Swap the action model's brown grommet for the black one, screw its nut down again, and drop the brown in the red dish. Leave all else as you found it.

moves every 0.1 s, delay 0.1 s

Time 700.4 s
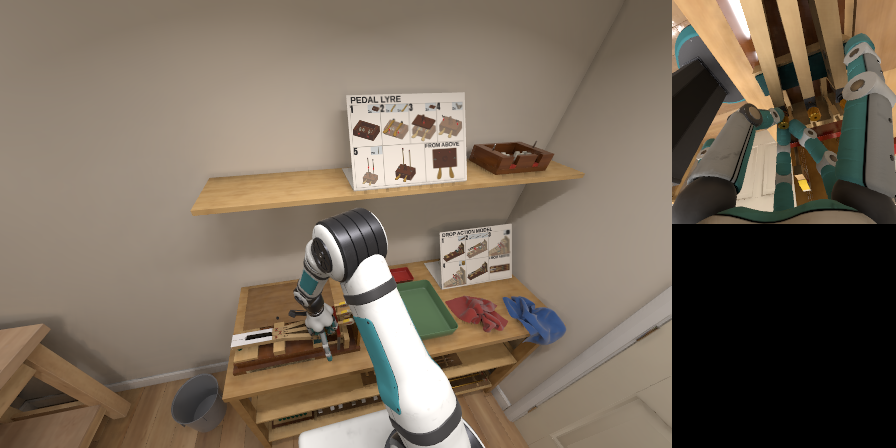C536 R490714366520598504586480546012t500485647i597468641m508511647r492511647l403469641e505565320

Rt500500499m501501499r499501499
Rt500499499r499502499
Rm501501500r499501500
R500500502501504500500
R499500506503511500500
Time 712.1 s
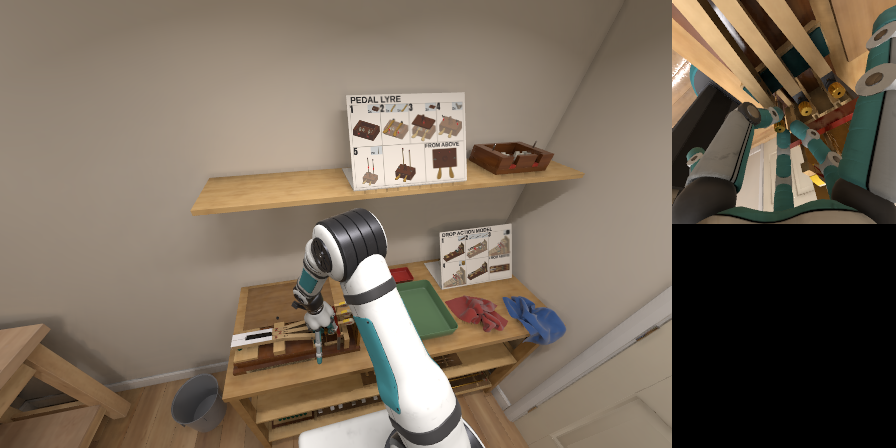C536 R491714367520598504596479519016t500483647i612464630m509512646r490513647l389464631e506565320

R501500486t500501499i501500499m500500501
R494500490t500503498
R489499500t500503499
R493499508t500501500m500499499
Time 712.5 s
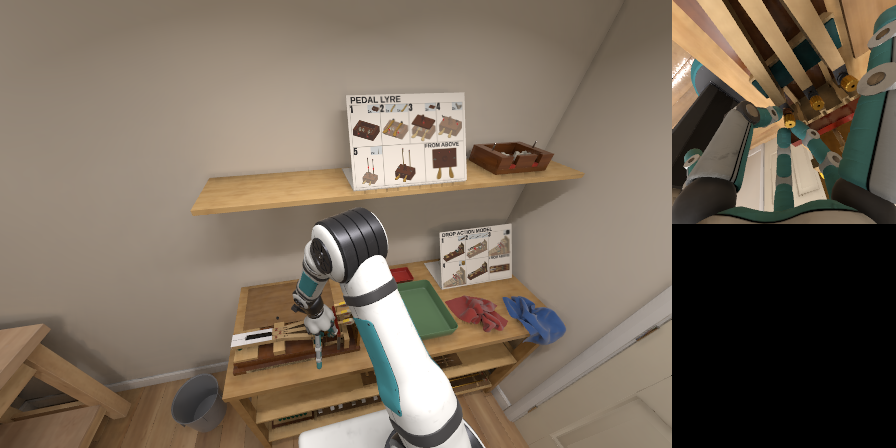C536 R488714365521598504596479519018t500484646i613463629m509517648r491513647l387463629e504564319

R501500512m500496498
R509499507m499495497
R513498499m500498499
R509499491
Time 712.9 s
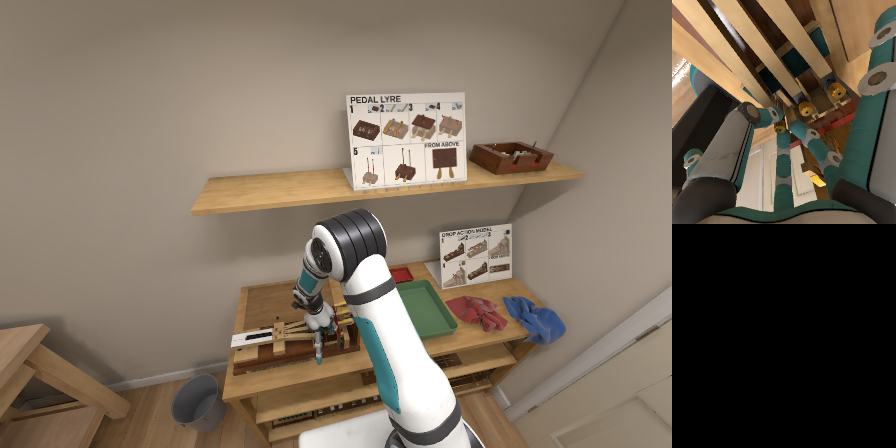C536 R491714367520598504596479519016t500483647i613463629m509512646r490513647l387463629e506565320

R501499486m500501501
R494500490
R490499500t500502499
R494500508
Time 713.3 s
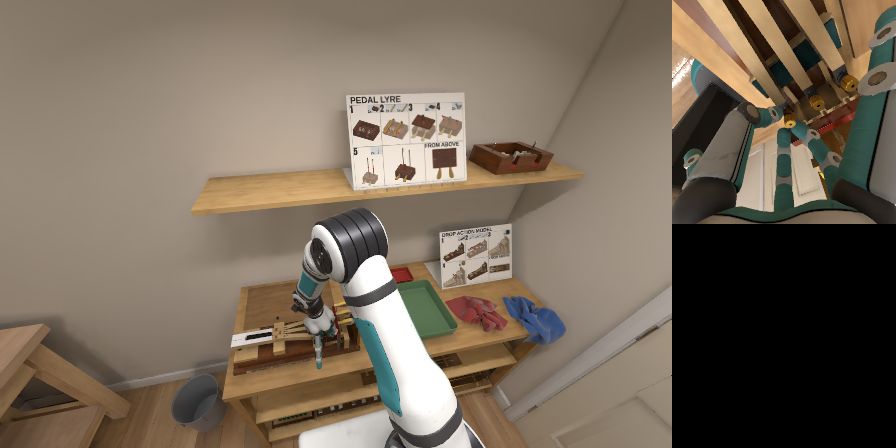C536 R488713364521598504596479519018t500484647i613463629m509517648r491513647l387463629e504564319

R501500512m500496498
R508499507m500495498
R513498499m500498499
R509498491
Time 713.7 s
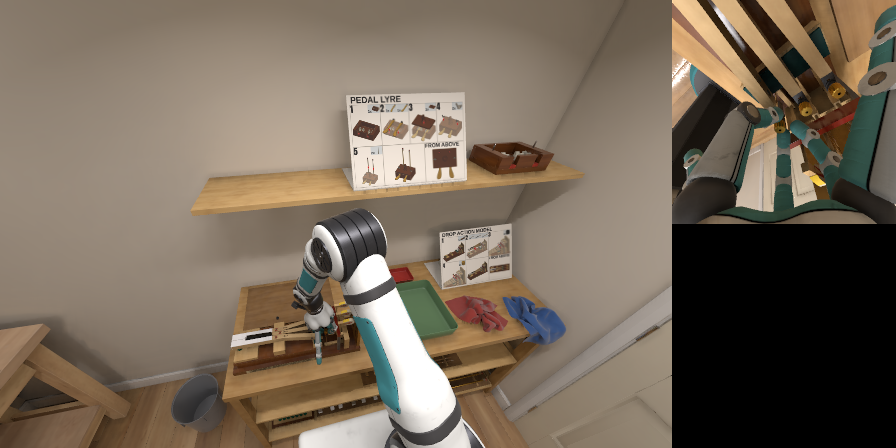C536 R491714367520598504596479519017t500483647i613463629m510512646r490513647l387463629e506565320

R501499486
R494500490
R489500500
R493500508m499499500
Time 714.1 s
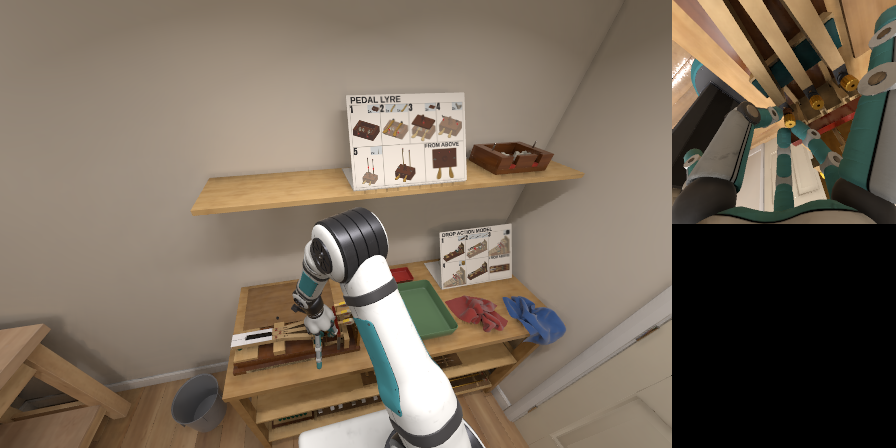C536 R488714365521598504596479519018t500484647i613463629m509517648r491513647l387463629e504564319

R501499512m500496499
R509499507m499496498
R513499499m500498499
R509499491
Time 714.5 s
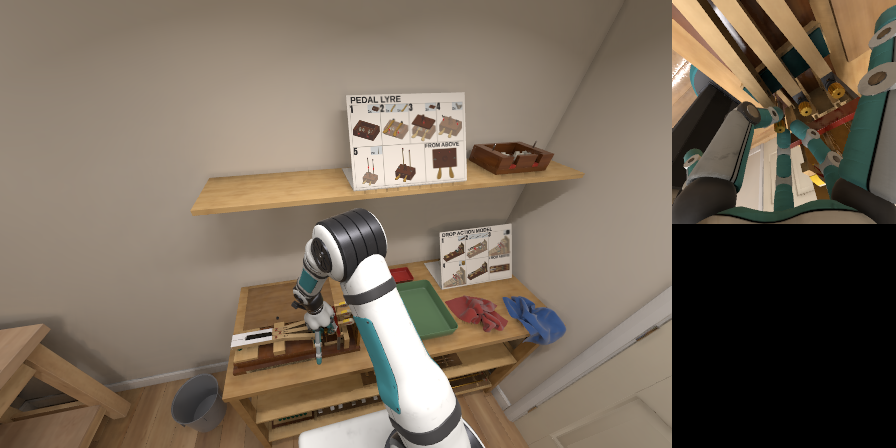C536 R491714367520598504596479519016t500483647i613463629m509512646r490513647l387463629e506565320

R501498486m500500501
R494499490m500501500
R489499500
R494500505500500501500
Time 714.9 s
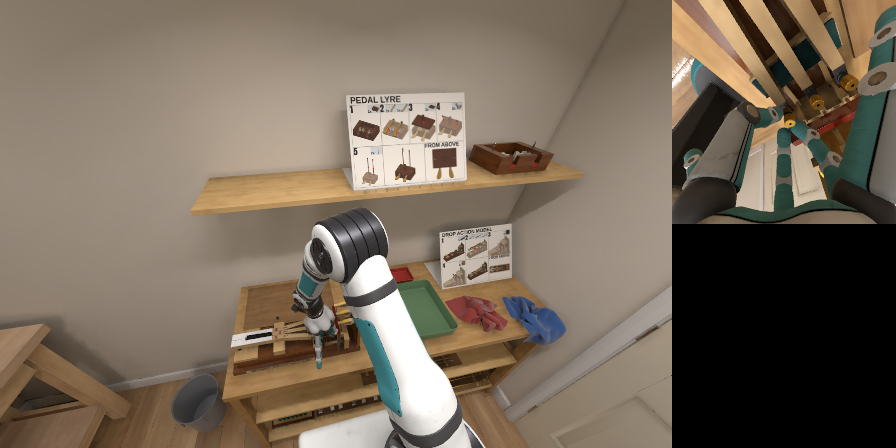C536 R488713365521598504596479519018t500484647i613463629m510517648r491513647l387463629e504564319

R503500505500500503500m499496498
R508498502499500505500m498495498
R506497500499500505500
R503497500499500504500m500499500
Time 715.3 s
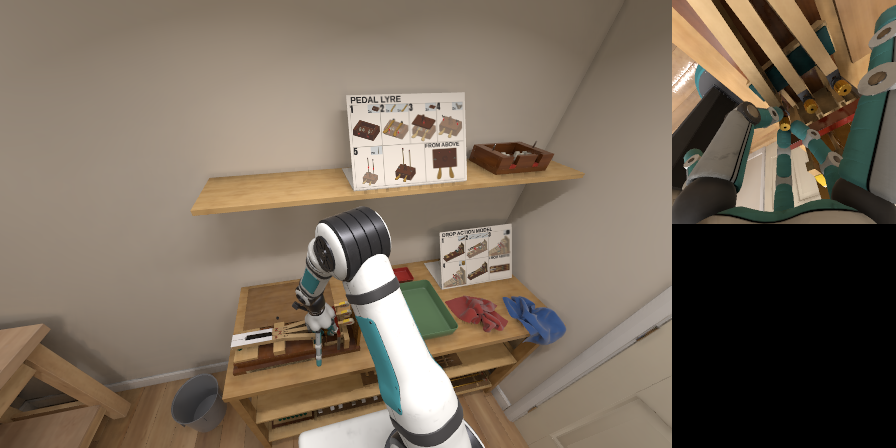C536 R489713366515599503597485519015t500484647i613463629m509512646r491513647l387463629e507563319

hold
hold
hold
Rt500504500m498498500r502497500
Rt500505500m497497500r503496500
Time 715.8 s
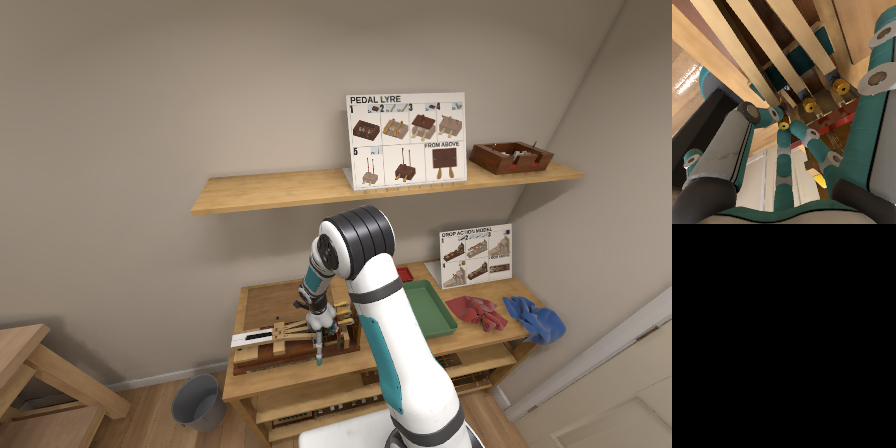C536 R489713366514599502597486519015t500485647i613463629m509512646r491513647l387463629e508563319

Rt500505500m497496500r503496500
Rt500501499m499499499r501499499
Rt500504497i498501502m498497498r503496497l502501501
Rt500506496i494502505m497496497r503495496l505502505
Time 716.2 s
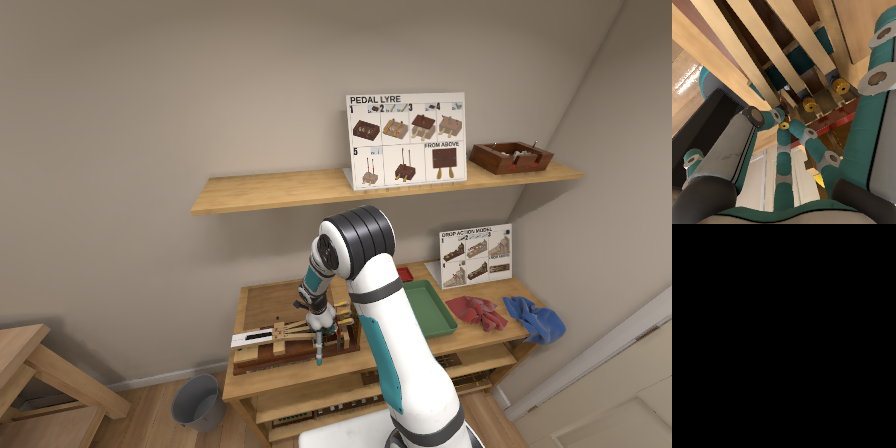C536 R489713366514599502597486519011t500487647i613463629m508511647r492511647l387463629e508563319

Rl507502506
R501499499i494502505l505502504
R501499499500493500500i494502505l504501503
R501499499498483500500i494502505l505502504
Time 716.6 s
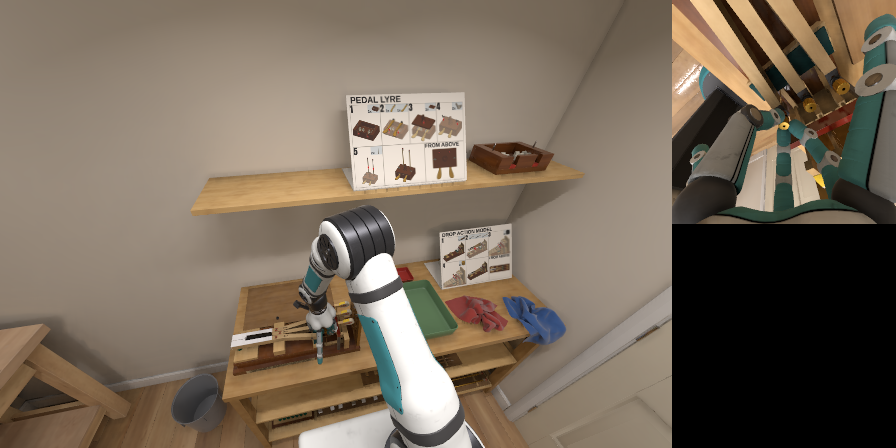C536 R489713366514599503597486520010t500488646i606466635m508510646r492510646l395466636e508563319

R501499499497482499500i494502504r504496498l506502504
R501498499498489499500i494502504l504501503
R501498499500495500500i494502504
R502498499500498501500i494502503l502500501
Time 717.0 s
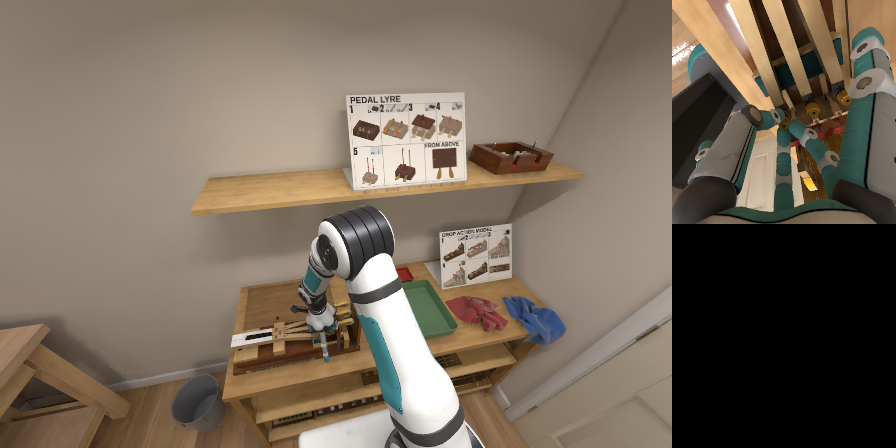C536 R489713366514599502591486540010t500488646i599468640m508510646r492510647l400468640e508563319

R502498499l500500499
hold
Rl502501501
Rl506502503
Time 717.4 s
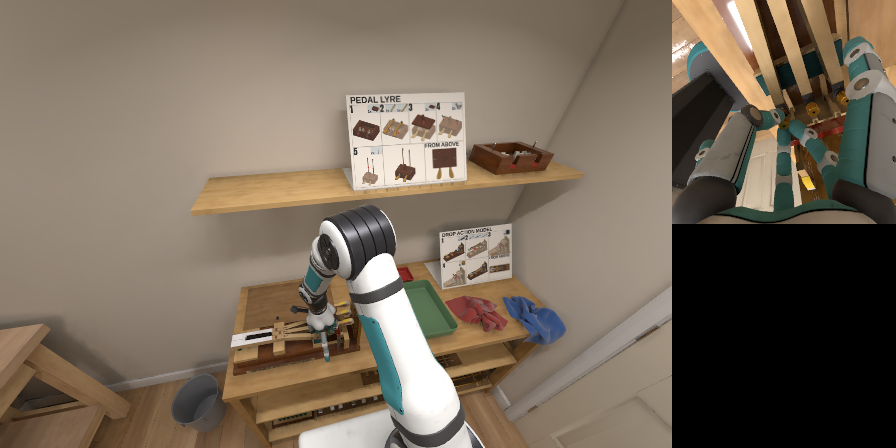C536 R490712366513599503590487541010t500488646i593470643m508510646r492510647l401468640e508563319

hold
R500489500
R500474502500500501500
R498466506500501505500
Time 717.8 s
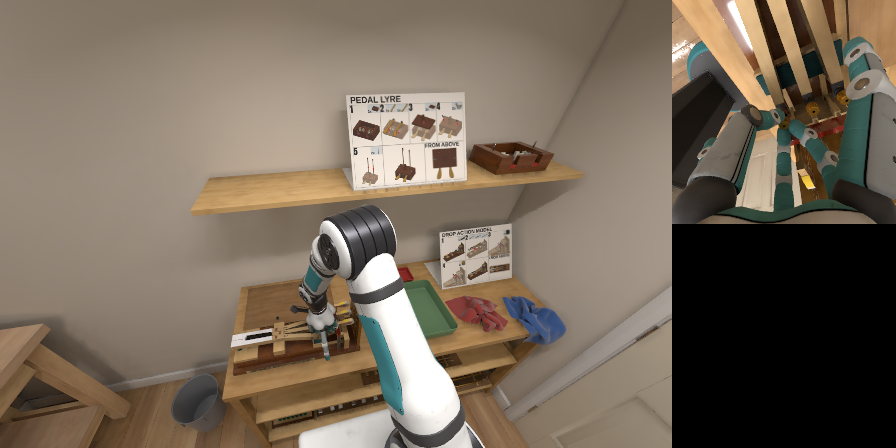C536 R489709366513599503590487541010t500488646i594470643m508510646r492510647l407470643e510560316

R497465510501503511500
R496472513505505514500
R497482513510507513500
R497490511512508511500
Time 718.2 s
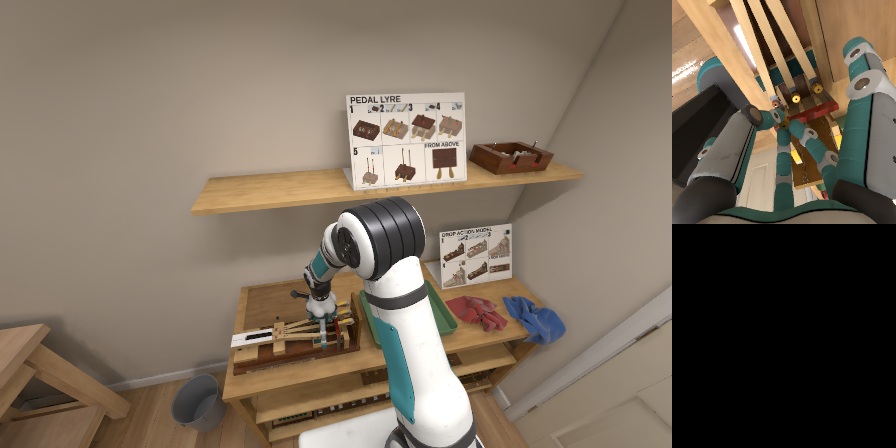C536 R487697371498600507593499535010t500488646i594470642m508510646r492510647l407470643e517553310

R496493511514508510500
R496494512514508509500
R497496512514508509500
R498498513514508510500
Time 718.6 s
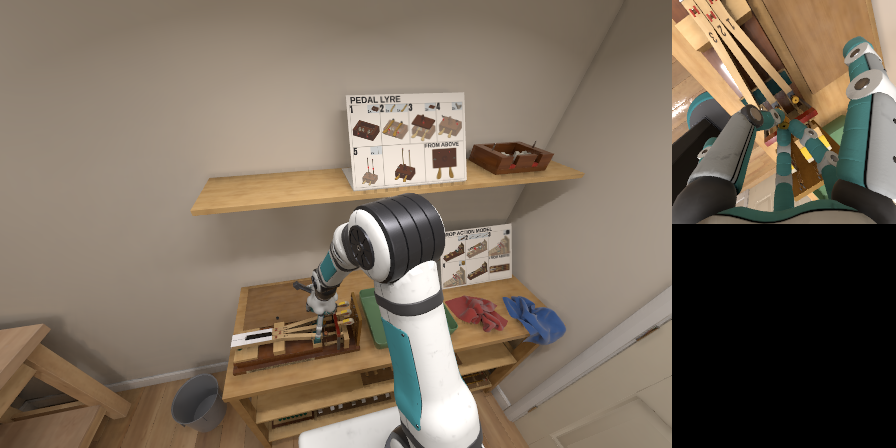C536 R484694377486595528597507525010t500488646i594470642m508510646r492510647l407470643e519551307

R498499513514508511500
R499500514514508511500
R499500515514507511500
R499501515514507511500
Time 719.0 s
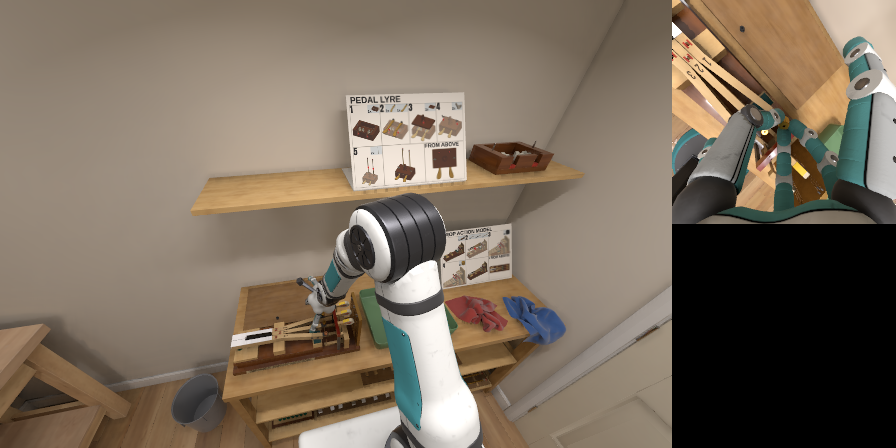C536 R483694384477584548597518515010t500488646i594470642m508510646r492510647l407470643e518552309

R499503516513508512500
R500505521510509512500
R501507527507510512500
R501508529500511509500
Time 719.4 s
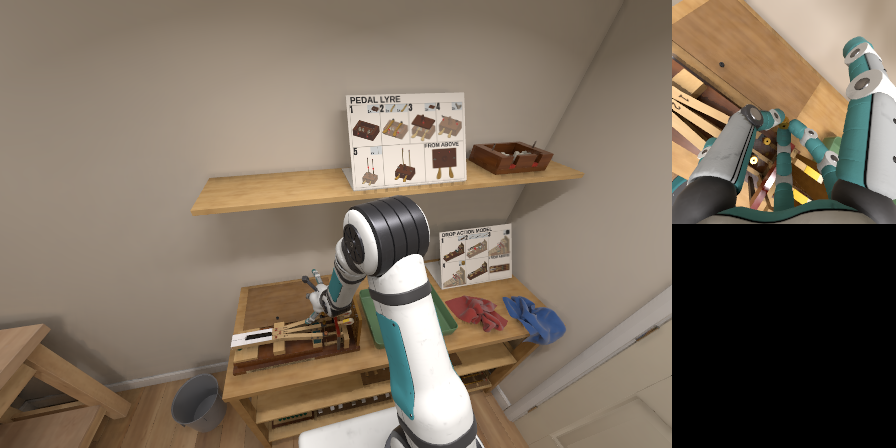C536 R482695393471571565594532507010t500488646i594470642m508510646r492510647l407470643e516558318

R501509527491511505500
R501508523486510502500
R502508519484509500500
R502508516483508498500
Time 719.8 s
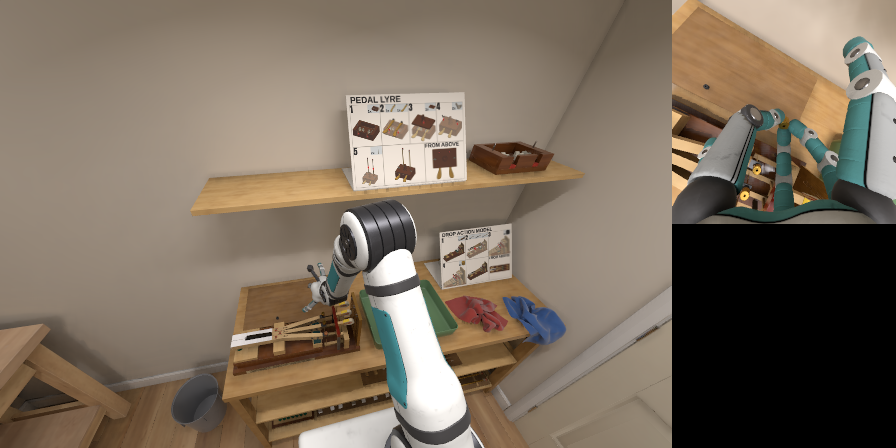C536 R482700404476577559592538488010t500488646i594470642m508510646r492510647l407470643e516562322

R502508515483508498500
R502509515483508498500
R503511514483508497500
R503513513483508497500
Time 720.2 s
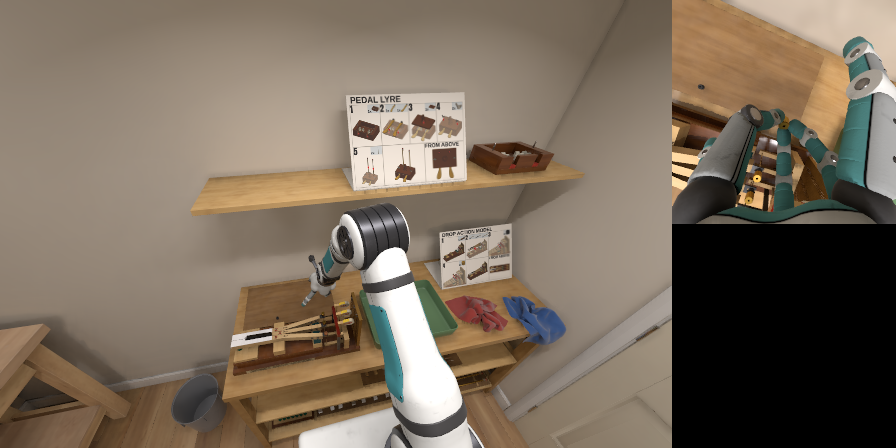C536 R482705410485591540590529468010t500488646i594470642m508510646r492510647l407470643e515568328

R502514512484508497500
R502517512484509496500
R502520511484509495500
R502527510485508496500
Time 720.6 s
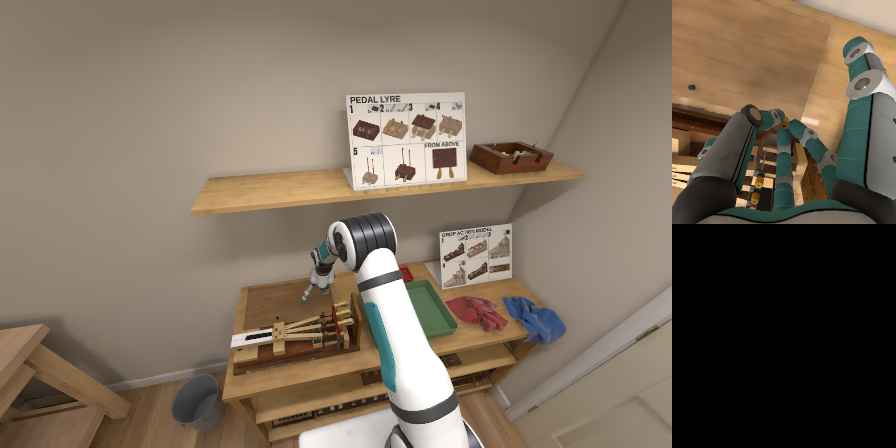C536 R483712415494598518586514451010t500488646i594470642m508510646r492510647l407470643e512581337

R502535510487508496500
R503541508491506497500
R502543505496503499500
R502540502499501500500
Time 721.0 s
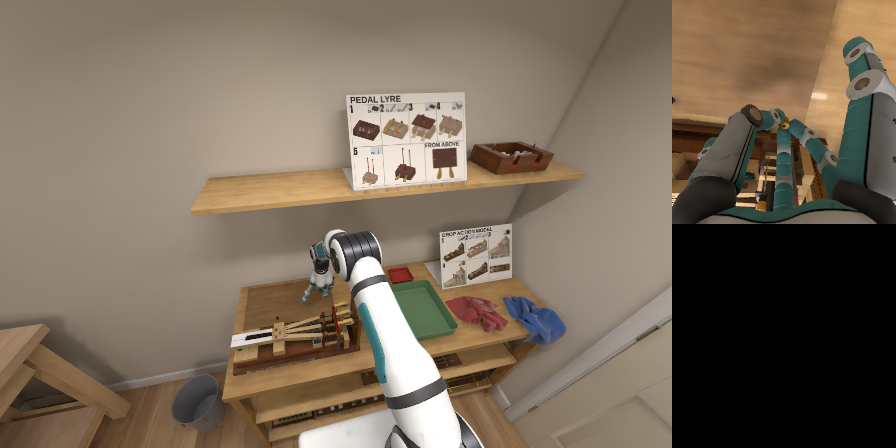C536 R484728419500600501581500442010t500488646i594470642m508510646r492510647l407470643e510601345

R501534501500500500500
R501526501
R501520500
R501512499
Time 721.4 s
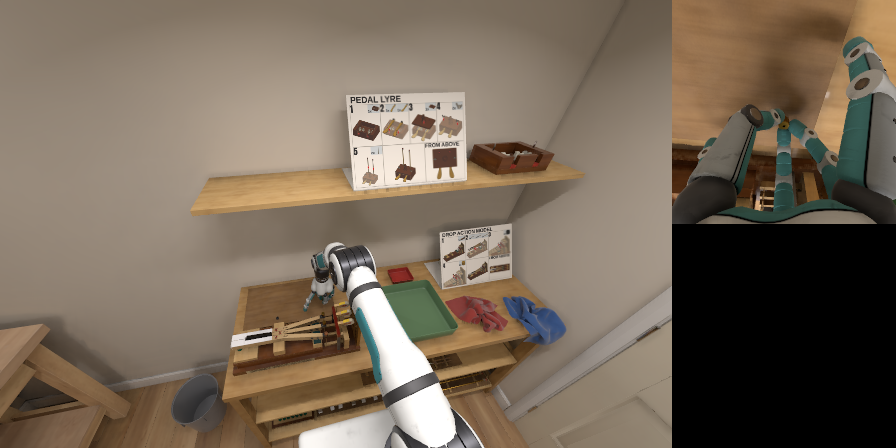C536 R484742420500600500581500441010t500488646i594470642m508510646r492510647l407470643e510612348

hold
R501500499
hold
Rt500505498m496497497r503496497
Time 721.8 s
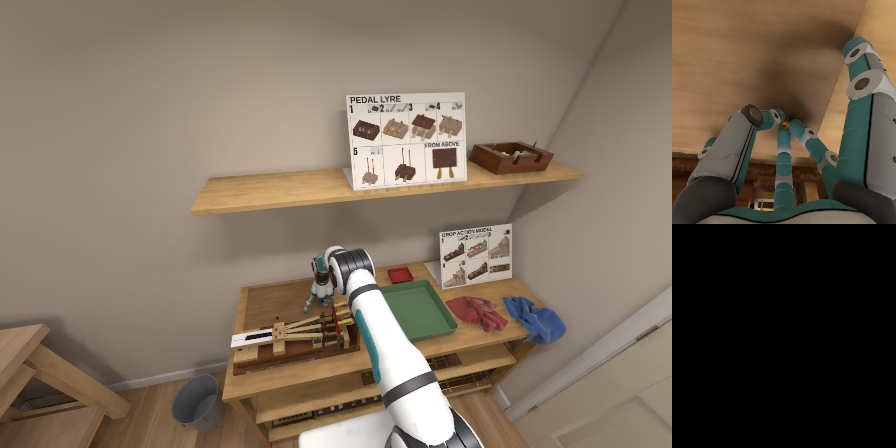C536 R484744420500600500581500441009t500488646i594470642m508510646r493510647l407470643e509613348

Rt500502499m498498499r502498499
Rt500500499m501500500r500500501
Rt500499500m501500500r500501500
Rm500501500r499501500
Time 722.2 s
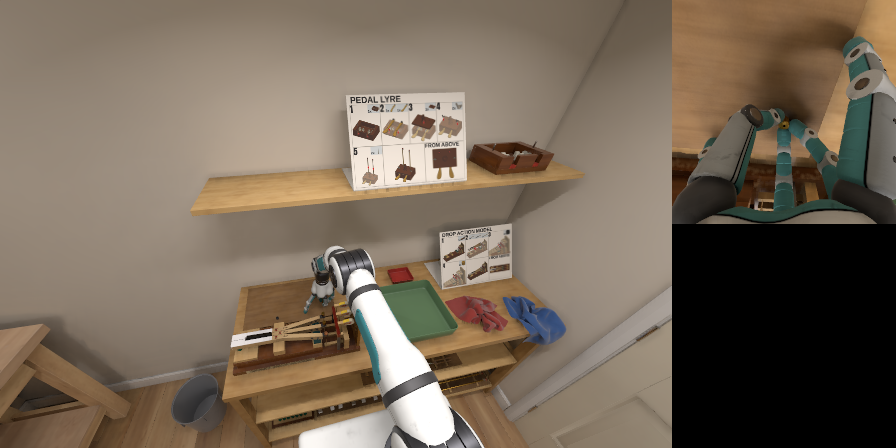C536 R484744420500600500581500441011t500486647i594470642m509510647r492510647l407470643e510613348

Rt500499500m500501500
Rt500498500m501502500r498502500
Rt500495500m502504500r497504500
Rm503505500r497505500
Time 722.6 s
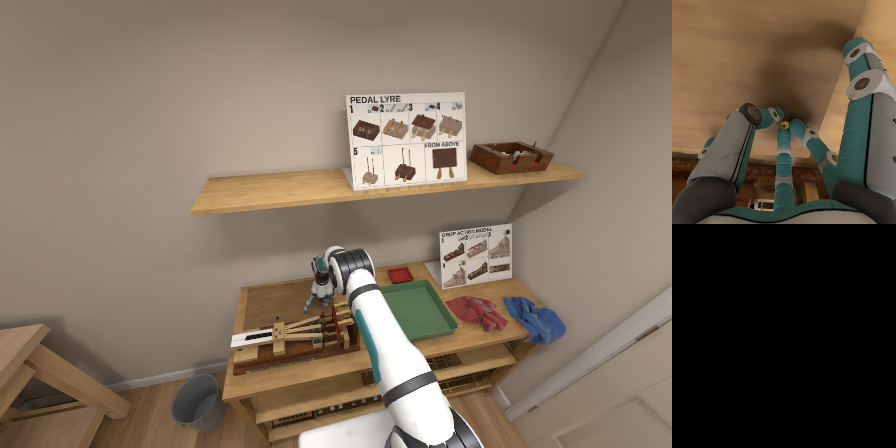C536 R484744420500600500581500441013t500485646i594470642m509511646r492511646l407470643e510613348

Rt500496500
Rt500497501m502503501r498503501
R501489499r498502501
R501473498t500499500i519494487m500501500r499501500l480494487
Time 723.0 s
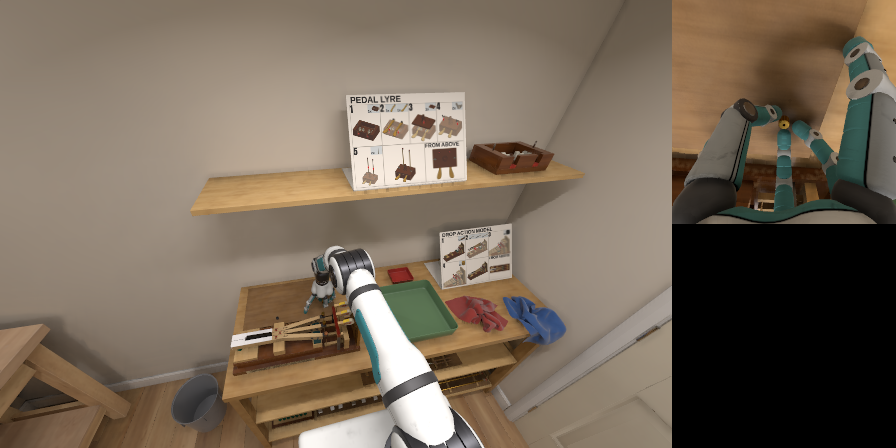C536 R484744419500600500581500441022t500481646i594470642m512515646r489515646l407470643e510611348

R501457498t500505498i516494489m497497498r502497498l483495489
R501447495t500506498i505498497m497496498r503495498l494498496
R500446491503498501500t500499500i506498495m500500501r500500501l494498495
R500450488508495503500t500501500i502499498m499499500r501499500l498499498
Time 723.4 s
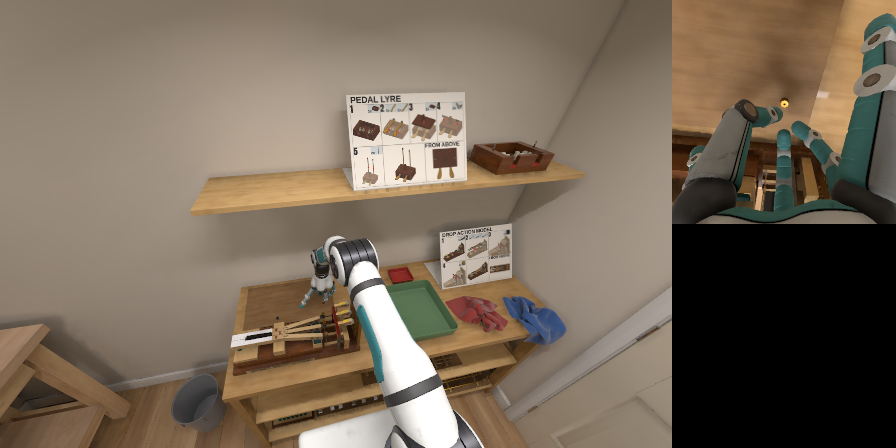C536 R484726418500600501581501442015t500485645i607465634m510513645r491513645l393465634e511594343

R501459486512493504500t500497501i505498495m501501501r499502501l495498496
R501468485514492504500
R501476484516491504500t500498501r499501501
R500481484517491504500
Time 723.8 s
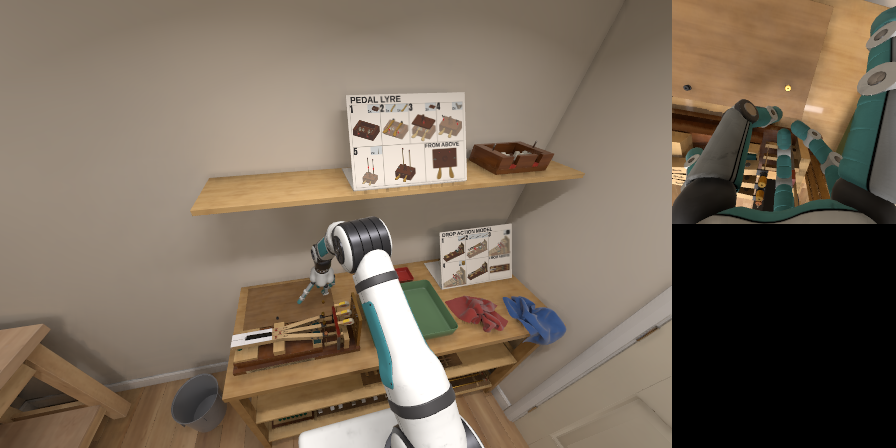C536 R483710413493598520586516452019t500482646i612463629m510514646r490514646l388463629e514574332

R500484483517491504500
R500486482517491504500
R500489481517491503500
R500491480517492503500
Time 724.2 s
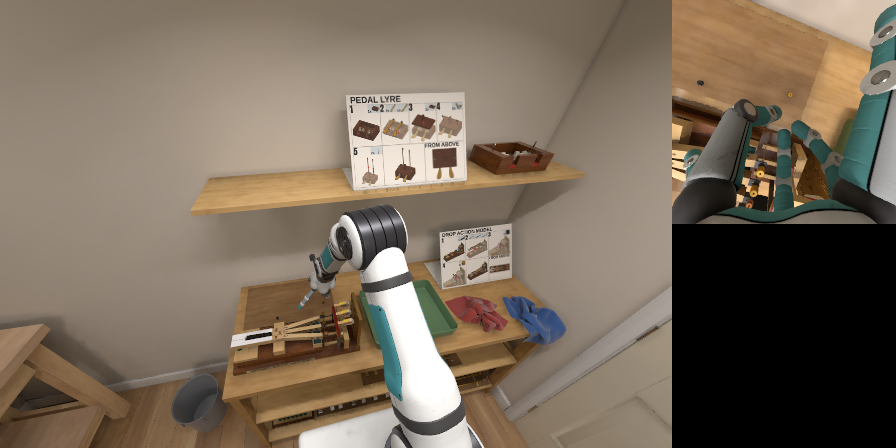C536 R483703407483589542590531470020t500482646i613463629m511514646r489515647l387463629e516564324

R499492479517492503500
R499492478517492503500
R499493473517491501500
R499493468516490499500
